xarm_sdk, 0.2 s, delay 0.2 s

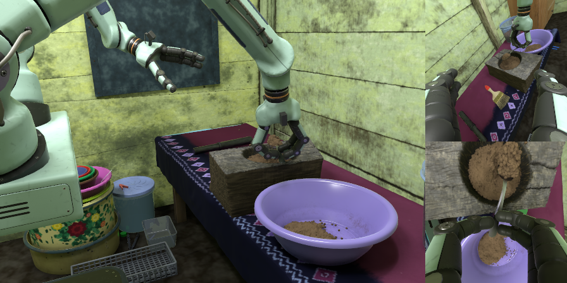R 705 -7 173, 20 20 -96, 96 -25 15, 2, tips 0 -14 159, 15 8 158, -15 13 161. L 560 338 376, 67 -58 -46, -74 -58 -34, 152, tips 0 92 177, 15 -91 178, -15 -91 178. Camera 186 -807 519, 35 88 -30, 92 -38 -4
right.set_servo_cartesian([705.5, -6.5, 173.5, 171.4, -13.7, 77.5])
right.set_gripper_position(14)
right.move_thumb(0.0, -14.5, 159.2)
right.move_index(15.2, 8.1, 158.4)
right.move_middle(-15.2, 12.8, 160.9)
left.set_servo_cartesian([559.5, 337.6, 376.0, -143.5, -54.7, -82.8])
left.set_gripper_position(850)
left.move_thumb(0.0, 92.1, 176.5)
left.move_index(15.2, -90.7, 178.0)
left.move_middle(-15.2, -90.7, 178.0)

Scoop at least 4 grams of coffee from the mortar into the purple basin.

right.set_servo_cartesian([704.8, -17.4, 174.3, 171.2, -15.2, 77.5])
right.set_gripper_position(3)
right.move_thumb(0.0, -12.0, 158.0)
right.move_index(15.2, 7.6, 157.6)
right.move_middle(-15.2, 6.9, 157.9)
left.set_servo_cartesian([559.3, 337.7, 376.2, -143.5, -54.7, -82.8])
